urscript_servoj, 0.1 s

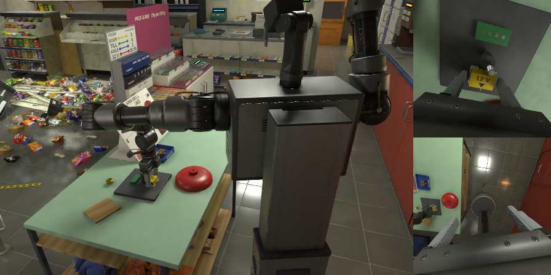R joints 167 -3 -145 86 -28 80 -173, 450 -78 1393, 0 0 -100, 0 -100 0, 110. L joints 69 75 -99 111 -64 -15 13, 353 489 822, 0 -1 -100, 94 -33 0, 66. Torso joints 776. Base. Camera -776 280 1623, 88 -4 -47, -5 -100 -2
servoj([2.9079, -0.0584, -2.5330, 1.5056, -0.4973, 1.3892, -3.0267]) # right
rq_move(0) # right
servoj([1.1997, 1.3110, -1.7196, 1.9374, -1.1183, -0.2535, 0.2315]) # left
rq_move(102) # left
set_torso([0.776])
set_base([0.000, 0.000, 0.0000])

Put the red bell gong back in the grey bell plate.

servoj([1.2051, 1.3136, -1.7167, 1.9412, -1.1263, -0.2502, 0.2341]) # left
